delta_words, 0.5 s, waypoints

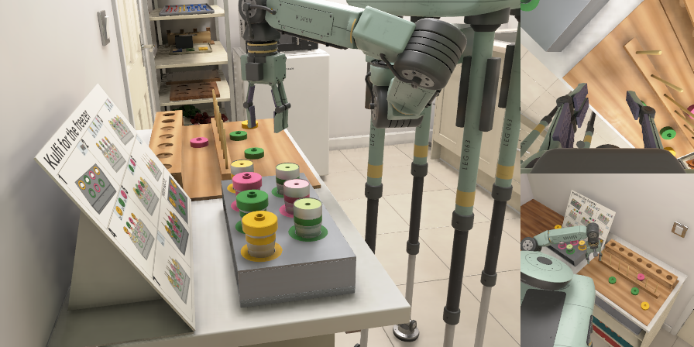R -1 296 1044, 1 100 -1, -85 1 52, 63. Base. Camera 1296, -2 37 93, 100 4 0

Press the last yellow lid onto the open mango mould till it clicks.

R left 10 down 23 away 194 tipaway 0 B500500500
